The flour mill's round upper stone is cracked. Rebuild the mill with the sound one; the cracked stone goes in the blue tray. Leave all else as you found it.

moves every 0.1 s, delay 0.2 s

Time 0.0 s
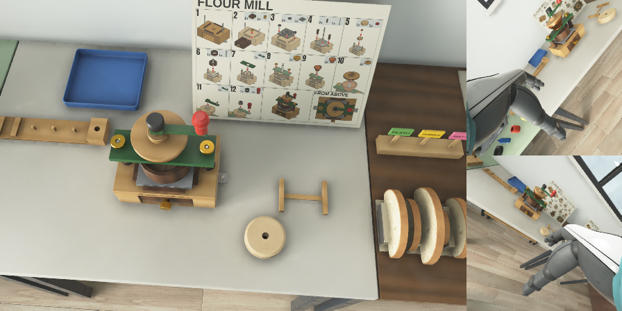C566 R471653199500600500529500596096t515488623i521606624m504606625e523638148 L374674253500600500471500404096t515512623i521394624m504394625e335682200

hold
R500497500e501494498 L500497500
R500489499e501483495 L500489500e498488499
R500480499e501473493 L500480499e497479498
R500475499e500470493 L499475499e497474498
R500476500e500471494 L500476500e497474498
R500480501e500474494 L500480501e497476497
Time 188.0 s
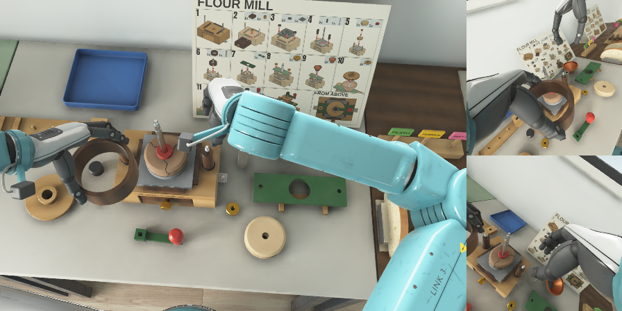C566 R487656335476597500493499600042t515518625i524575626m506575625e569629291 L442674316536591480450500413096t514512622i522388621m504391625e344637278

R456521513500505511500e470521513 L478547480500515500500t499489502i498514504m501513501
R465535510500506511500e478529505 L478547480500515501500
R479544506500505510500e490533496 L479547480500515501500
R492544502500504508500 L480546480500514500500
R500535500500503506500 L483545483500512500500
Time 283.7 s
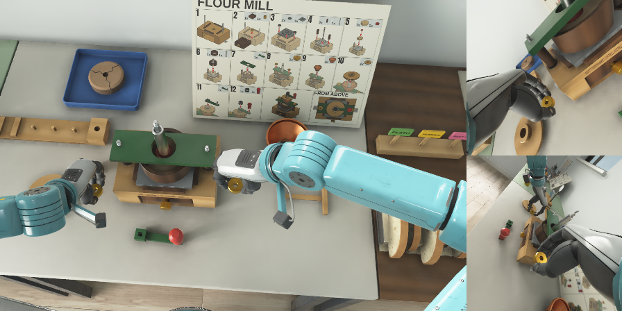C566 R503685319497600501405497532022t515527625i524564626m506564625e586623274 L427713326500600501502501400022t515472625i525435625m506435625e358656279

R493482511500465501500 L509459509501477501500e529501525
R490488516500466501500 L510455510501475501500e534499527
R488493518500468501500 L511455510500474501500e536484533
R488497519501471501500 L511458509500476501500e530453541
R489499518501475500500 L510463509500479501500e525433540
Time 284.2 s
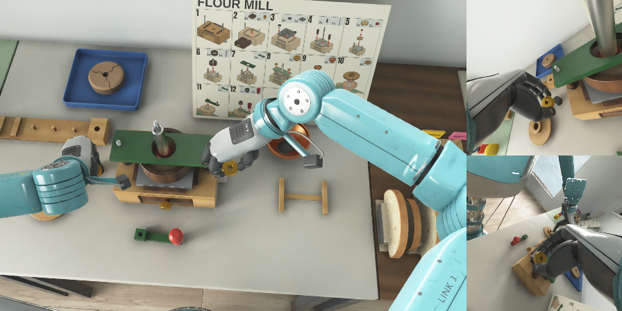C566 R498676325494600499404494472022t515527625i524564626m506564625e574624286 L432693330499600501542501409022t515472625i525435625m506435625e372654293

R489500517501477500500 L508466509500480501500e525431531
R488500520501474500500 L514473515500477501500e535444523
R486501523501470500500 L522481522500475501500e547459518
R487506522501472500500 L523495523500479501500e545476512
R489513517501478500500 L518509518500485501500e534489506
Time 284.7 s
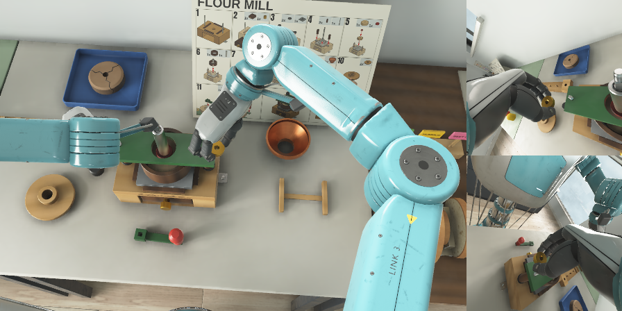C566 R492676335494600497429493430022t515527625i524564626m506564625e550625299 L439677337496600500575503434022t515472625i525435625m506435625e389625308

R494517509502487500500 L510516510501492500500e521495503
R498518503 L504516503e509496501
R501513501 L501511500500500500500e502497500
Lt502486496m500506498e501498500
L500501500
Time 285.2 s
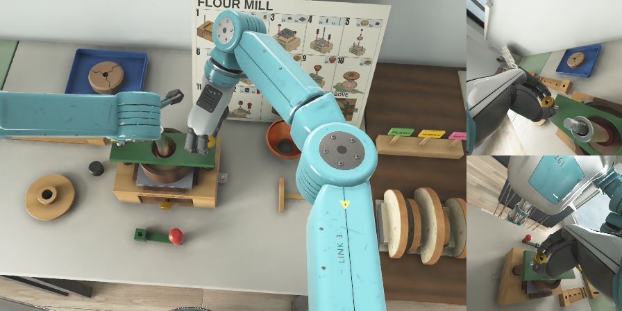C566 R489683339493600497445494417022t515527625i524564626m506564625e534628302 L444683342496600500583504445022t515472625i525435625m506435625e399621310

R500500500
Rt502514496i499491497m500495498
hold
hold
R499504500499500499500 L499503499e500498500
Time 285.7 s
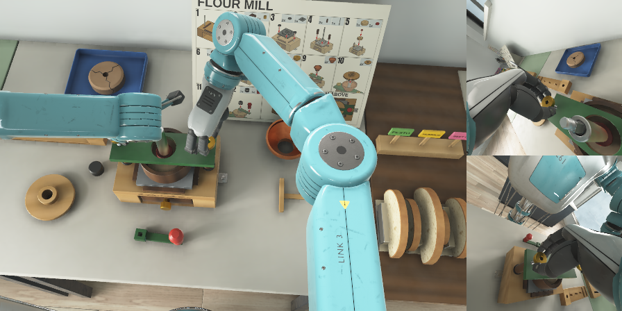C566 R489683340494600498445494417022t515527624i524564625m506564625e534628302 L444684342496600500583504445022t516472625i525435626m507435625e399621310

R499507499 L499507499e500497500
R498508499 L499508499e501497500
R500507500 L500507500e501497500
R500505500 L500504500e501498500
hold
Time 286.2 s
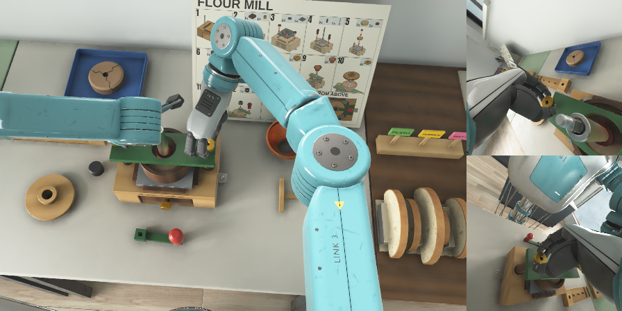C566 R488686339495600497445494417022t515527624i524564625m506564625e532630302 L444687342496600500583504445022t516472625i525435626m507435625e400620310

L500500500
hold
hold
R500502500 L500503500
R500505500 L500505500e501497500
L500504500e501496500
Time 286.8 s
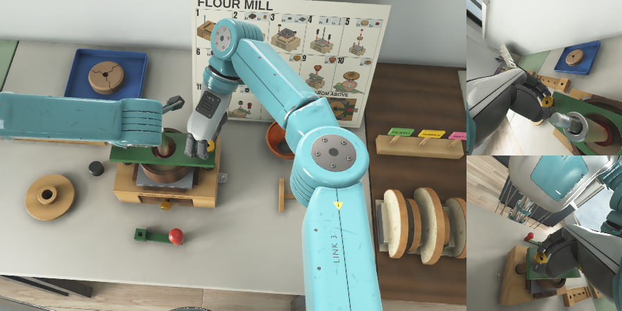C566 R488687339495600497445494417022t515527624i524564625m506564625e532630302 L444688342496600500583504445022t516472625i525435626m507435625e400620310

Le501497500
hold
hold
R500501500501517496500t503518495i498490497m500493498 L500501500500517497500t502483495i498510497m499508498
R500501500502535493500t503519495i498489497 L499500500499535495500t502482495i498511497
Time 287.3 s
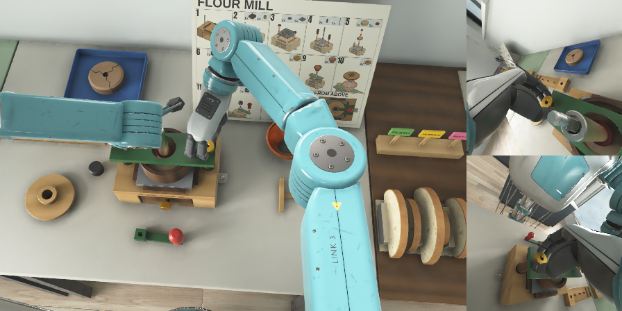C566 R488688339495600497445494417022t515527624i524564625m506564625e532631302 L444688342496600500583504445022t516471624i525435625m507434625e400619310

R500501499502548495500 L500500500499548497500m500508497e459488493
R501501500501554499500e560496482 L501501501500554499500t501481494
R502501500500557501500 L501500500500557499500
R502501500500556501500e543481481 L501500500500555499500e456491483
R501501500500549501500 L501500500500547500500
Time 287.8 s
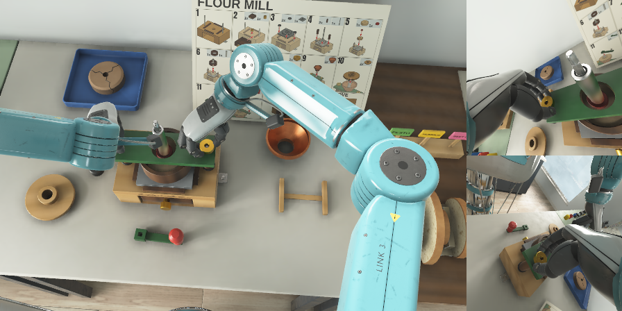C566 R488688339502600500401502483021t515528624i525564626m507564625e558629296 L443688342500600500516500401021t516472624i524435625m506435625e380614306

R501501500500540501500 L501500500500539500500
R501502500500535501500e507475496 L501500500500535499500e483493489
R501501499500532500500e500471499 L501501500499532499500
R501501499500530500500 L501501500499530500500
R501502499500528500500 L502501499500528500500e502484498
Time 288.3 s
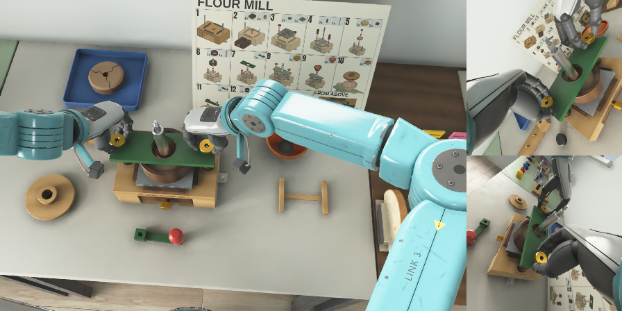C566 R488688339501600500415501553021t515528624i525564626m507565625e566615292 L443688342500600500447500415021t515472624i524436625m506435625e368609299

R501502499500528500500 L502501498500528500500
R501501499500527500500 L501500499500526500500
R501501499500524500500e495506503 L501500501500523500500e503500501
R501501500500522500500 L502501500500521500500e491525501
R500501500500522500500 L502501500500522500500
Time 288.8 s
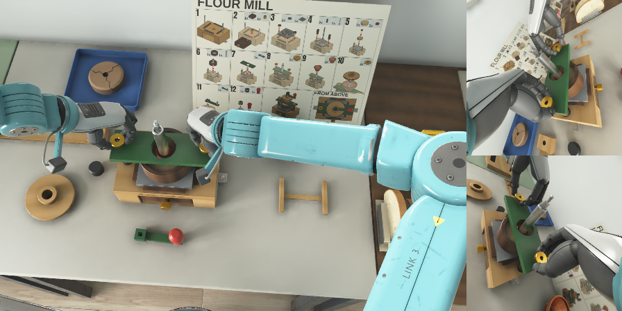C566 R488688339501600500449501586021t515528624i525564626m507565626e565615293 L443688342500600500414500449021t515472624i524436625m507435625e370602299

R501501500500522500500 L501500500500522500500e491536500
R501501499500524500500t504518495i497488496m499492497 L501500500500524500500e496536501
R501502500500534499500 L501501500500535500500e505542504
R500502500500545499500 L501501499500546500500
R500501500500553500500e457509517 L501501499499553500500
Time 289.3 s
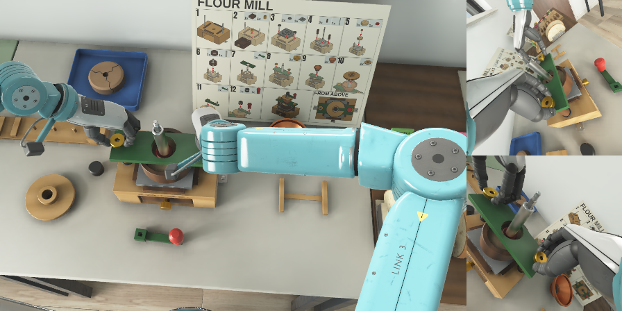C566 R488688339500600500493500600021t517528624i524564626m506564625e558618296 L444688342500600501400500492021t516472625i524436625m507436625e367621299

R501501500500556500500 L501501499499556501500
R501501500500552499500 L501501499500552501500
R500502499500545499500t501515496i499491497m500495498e463512507 L501501499500545501500t501484496i498507498m500505499
R500501499500530499500t500506498i500496499m500498499 L501500499500531501500t500494498i499503499m500502499
Rt500499500i500501500m500501500 Lt500501500i500499500m500499500
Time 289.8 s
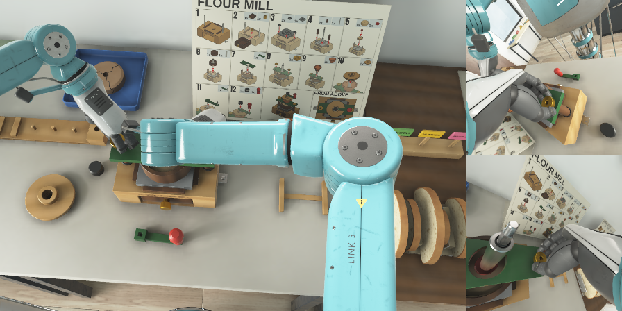C566 R488688339500600500574500567021t517527625i524564626m506563625e538624302 L444688342501600501432500573022t517472625i524436625m507436625e388628308

R500501500500489500500t500499500i499501500m500501500 L500501499499490501500t499501500
R500501500500469500500t500499500i499502500m500502500 L500501499499469501500t499501500i500498500m500498500e469498493
R500501500500454500500t500498500i500502500m500503500 L500501499500454500500t499501500i500498500m500497500
R500500500499447500500t500495500i500506500m500506500e543486489 L499500499500447500500t500504500i500494500m500494500
R500500499499447500500t499491500i500509500m500509500 L499500499500447500500t500508499i500491500m500491500e455489481
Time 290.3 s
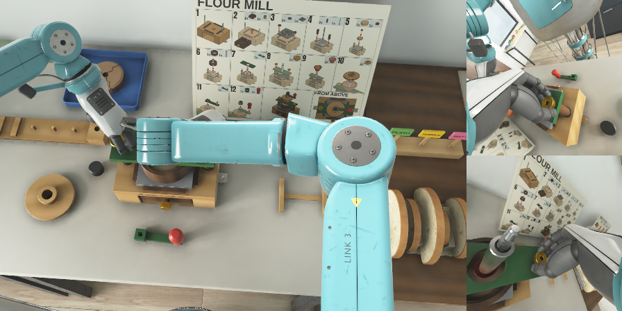C566 R488689339501600500553500585027t517525625i523567626m506566625e544622301 L444689342500600501415499553027t516476625i524433625m507434625e380628306

R500499500500450501500t499494500 L500499500500450500500t500507500e466479484
R501499500500456501500t499497500m501505500 L500499500500455499500t499503500
R501500500500463501500t499500500 L500500500500463499500e485476491
R500499501500469501500 L500500500500469499500m500499501
R500500501499471501500 L500500500500471499500e502471499
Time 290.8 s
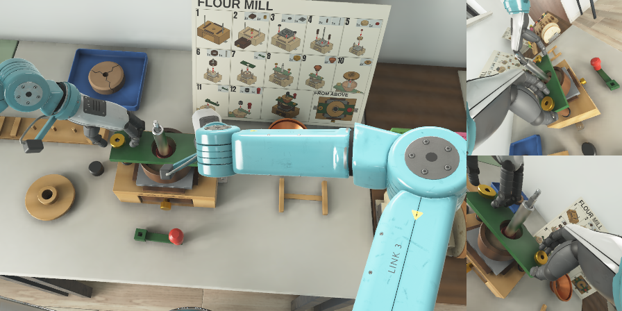C566 R488689339501600500473500596043t516518625i524576626m506575625e562618295 L444689342499600500404499472043t515482625i524425625m507425625e365618298

R500500500499471500500e507486495 L500500499500472499500
R501500500500471500500e503483497 L500499499499472500500
R501500500500471501500 L500500499499471500500
R500499501500471501500 L500500501500470500500
R500499502500471500500e501507500 L500500501501469500500
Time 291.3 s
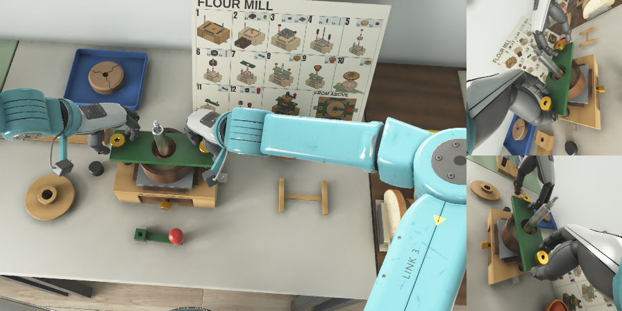C566 R489689339501600499428501569043t516518625i523576626m507576625e565611292 L444689341500600499430499429043t515482625i524424625m507424626e365611298

R500500501500471500500e502525501 L500500501501469499500
R500501500500470500500e504537499 L501499501501470499500
R500501499500469500500e498540501 L501500500500469500500
R501500500500461500500 L501500500499462500500
R500500500500452500500 L500501500499453500500e535507516
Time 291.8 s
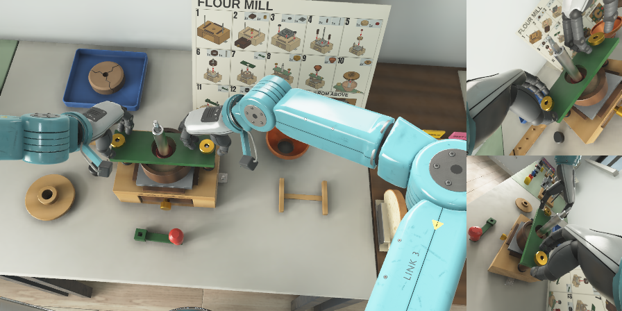C566 R488689339501600500403501523043t516518625i524576626m507576625e566624292 L444688342500600500478501402043t515482625i524424625m507424626e370616301

R499500500500445500500 L500501500500446500500
R499500500500443500500t500503500i500498500m500499500 L500500500500444501500t500498500i499502500m500502500e548510515
R499500500499447500500t500506500i500494500m500493500 L500500500500447501500t500494500i499507500m500507500
R499500500500453499500t500506500m500489500 L500500499500453501500i500511500m500506500e538508507
R500500500500468499500t499506500i500494500m500495500 L500501499499468500500t500495500i500505500m500506500
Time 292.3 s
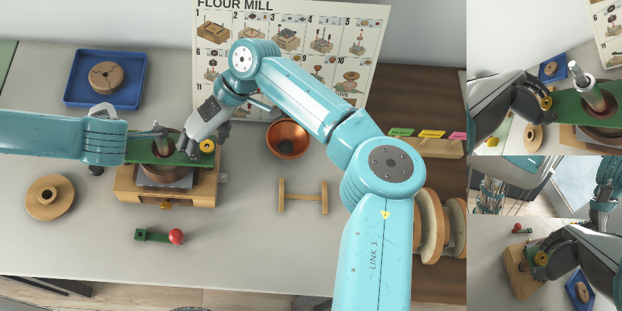C566 R488688339499600499423499436038t516520625i524574626m507574625e544631300 L444688342501600501564500423039t515480625i524427625m507426626e391621309

R500500500501485499500t499505500i500494500m500495500 L500500500500486500500t500495500i500505500m500506500
Rt500501500i500498500m500499500 Lt500495500i500501500
Rt500506498i500497499m500496499 L501500499t500496499i500504499m500502499
Rt501512497i500496498m500494498 Lt501491497i499506498m500504497
R500500500500500499500t501516495i499494498m499493497 Lt501485495i499510497m499507496
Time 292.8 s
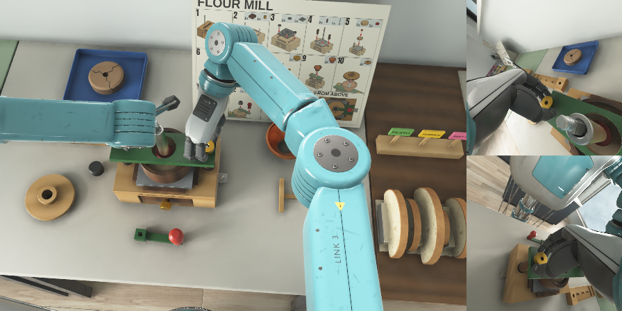C566 R488689339499600500445499417026t515525625i523567626m507566625e533631302 L444688342500600501583500445025t515474625i524433626m507433626e397622310

Rt501516495i499494498m499493497 Lt501483495i498510497m499509496
R500499500500512499500t502524492i499490497m499489495 L500499500500512500500t501480493i498512496m499510496e492493499
R500499500500529500500t503529489i498487496m500486494 L500499500500529500500t501479493i498513496m500511496
R500499500501544500500t504532487i498485495m500484493 L500499500500543500500
R501499500501552500500t503531487e560499482 L500499500500552500500t502477492i498514496m500511496e460485492
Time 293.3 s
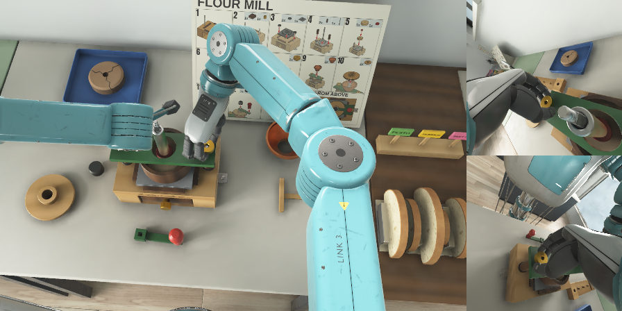C566 R488689339501600500430500428021t515528624i524565625m506565625e539631301 L444689342500600500571500430022t516471624i524435625m506434624e393620309

R501499500500556500500t503531488i498485495 L500499500500556500500t502475491i498514496m499513495
R501499500500557501500t503527490i498487496m499486495e548485480 L500499500500556500500t503474490
R500499500501550501500t502523492i498489497m499488496e534472485 L500499500500549500500t503474491
R500499500501539501500t502518495i498492498m499490497e516462493 L500499500500538500500t502478492i498512496m500510496
R500499500500532501500t501515496i498494498m499492497e503457498 L500499500500532499500t502481494i498511497m501508497
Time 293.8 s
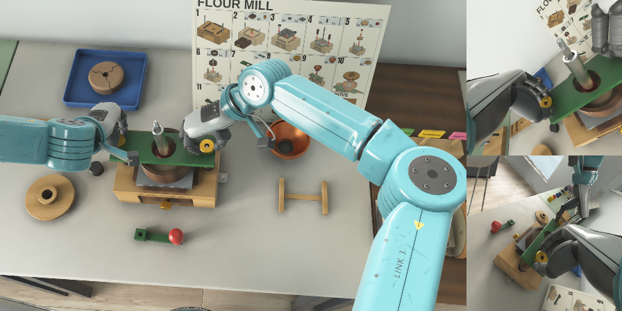C566 R488689339501600500401501515021t515528624i524565625m507565625e565625293 L444689342500600500485500401021t515471624i524436625m505435624e372615302

R501499500500530500500t501510497i499496499m499494498 L500499500500530499500t501485496i499509498m501506498
R501500500500530500500t500508498i499497499m500495498e496474500 L500499500500529500500t501487497i499508498m501505499
R501500499500529500500t500509498i499496499 L501500500500529500500t501489497i499507498m500505499e498483497
R501500499500529500500t501514496i499493498m500492497 L501500499499529500500t501491498i499506498m500504499
R501500500500529500500t502521493i499489497m499488495 L500500499499529500500t501494499i499504499m500503499
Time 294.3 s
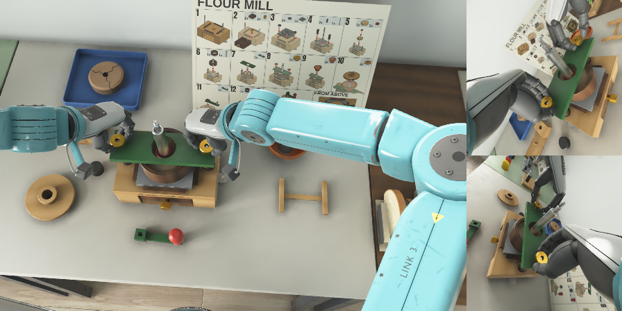C566 R488689339501600500423501564023t515527624i524566625m507566625e564609293 L444689342500600500435500424023t515472624i524436625m506434625e366610298

R501500500500528500500t502521493m499487495 L500500500500527500500t501493498e503497501
R501499500500527500500t502522493i498488497m499487495 L501499500501525500500t501490497i499506498m500504498e496516500
R500499500500526500500 L501500500500525500500t500491498i499505499m500503499e491530499
R500499500500525500500t502521493 L500500500500525500500t500489498m500503499e494534500
R501500500500530500500t501518495i498491497m500489496 L500499500500530500500t501484496i499508498m500506498e499538501
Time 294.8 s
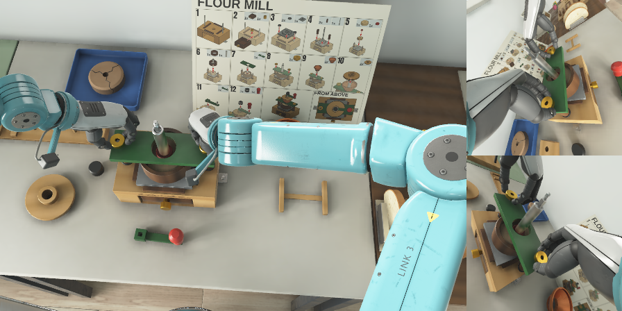C566 R488689339500600500463501593021t515528624i524565625m506565625e562613294 L444689342500600500407500462023t515474624i524436625m506435625e366612298

R501500500500540500500t501515496i499492498m500491497 L500500500500541500500t501481494i499510497m500507497e511540506
R501500500500549499500t500512497i499494498m500493497 L500500500500549500500
R501500500500554499500t500510498i499495499m500494498e456509516 L501500500500554500500t500482495m499508498
R501500500500554499500 L501500500500555500500t500484496
R501500500500550499500 L501500500500551500500t500485496m499507498
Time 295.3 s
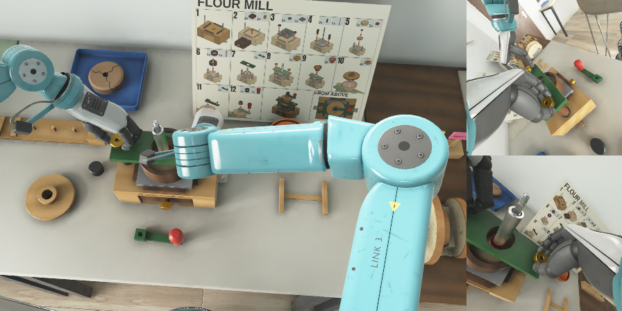C566 R488689339500600499536501593022t516527624i524565625m506564625e547617300 L443689342500600500406500535022t516472624i524436625m507434625e374628303

R501500499500541499500t500507498i499497499m500496499 L502500500501542501500t500490498i499506499m500504499
R501500499501524499500t500502500i500499500m500499500 L502500500501526501500t500497500i500501500m500501500
R501500499501505500500t500499500i500501500m500501500e495498501 L501500500501506501500t500500499i500499500m501499500
R501500500500483500500t500499500i500501500m500501500 L501500500500483501500t499501500i500498500m500498500e484496497
R500500500499464500500t500498500i500502500m500502500 L500500500500464501500t499501499i500498499m500497499
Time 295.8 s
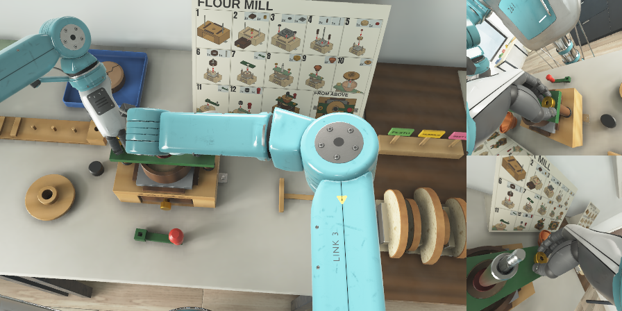C566 R488689339500600500581500559025t515526625i524566625m506565626e535622303 L444688342501600500440501580025t517474625i524435626m506435626e391630308

R500500500500451500500t500498500i500503500m500503500 L500500500500452501500t499501500i500497500m500496500
R500500500500446501500t500494500i500507500m500507500e544488488 L499500499500446500500t500506500i500492500m500493500e449493481
R500500499500447501500t500493500i500507500m500508500 L500500499500447500500t500508500i500491500m500493500
R500499499500450501500t500495500i500506500 L500500500500450500500t500506500e467479484
R500499500500457500500 L500500500500458499500t500502500
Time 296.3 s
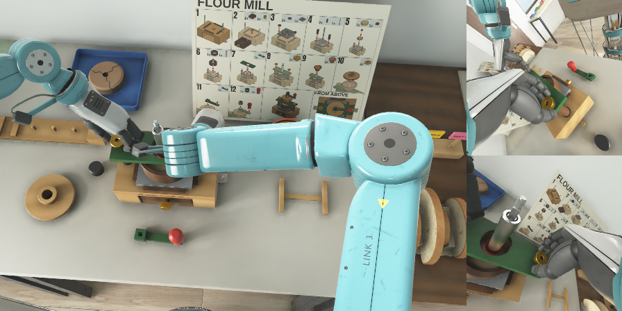C566 R488689339501600500513500599037t515520625i524572625m506572625e553616299 L444689342499600500401499512038t516480624i524427626m506427625e370626301

R501499501500464500500e523493488 L500499500500465499500
R500499501500468501500 L500500499500469499500
R500500500499470501500e511489493 L500500499500470499500e499478498
R500500499499472501500e504485496 L500500499500472500500
R500499500500473501500 L500499500500473500500
